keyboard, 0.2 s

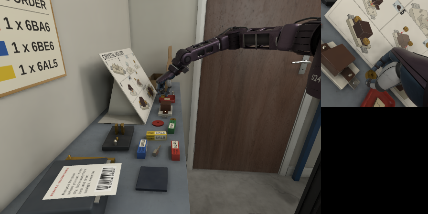R 13 252 790, 0 100 0, -100 0 -10, 9, tips 12 25 104, 13 56 105, 5 37 55, -8 34 49, -18 33 45. Base. Camera 310, 0 37 93, 100 0 0

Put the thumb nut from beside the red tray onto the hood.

> d6 s13 q8 x9
